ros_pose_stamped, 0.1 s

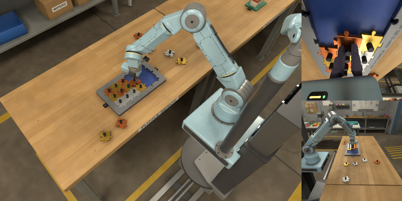R 514 241 51, -1 0 -100, -94 -34 1, 13. Base. Camera -117 735 1060, 39 -38 -84, -68 -73 1
pose: {position: {x: 0.5140, y: 0.2413, z: 0.0512}, orientation: {x: 0.819, y: -0.573, z: -0.002, w: 0.002}}
gripper: {position: 0.0132}
base: {forward: 0.0000, left: 0.0000, turn_left: 0.000}

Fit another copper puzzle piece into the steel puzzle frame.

pose: {position: {x: 0.5139, y: 0.2413, z: 0.0473}, orientation: {x: 0.819, y: -0.573, z: -0.002, w: 0.002}}
gripper: {position: 0.0000}
base: {forward: 0.0000, left: 0.0002, turn_left: 0.000}
